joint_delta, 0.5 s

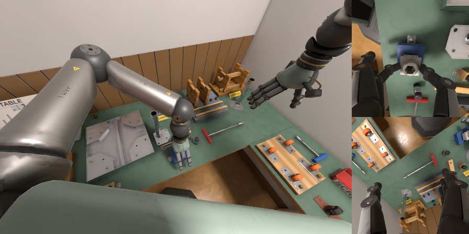R joints -26 138 36 110 -72 39 53, 479 -318 344, 0 0 -100, 0 100 0, 126, tips 0 -75 145, 23 74 147, 0 74 147, -23 74 147. L joints 98 11 -113 120 -68 -4 44, 363 18 70, 0 0 -100, 89 47 0, 36, tips 0 27 144, 23 -81 144, 0 -27 146, -23 -81 144. Torso joints 700. Base. Camera 129 7 659, 61 7 -79, 11 -99 0

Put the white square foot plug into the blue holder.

R499500500499500500499500 L488496492491505489494485t500464482i500500500m500553466r500500500 B500500500
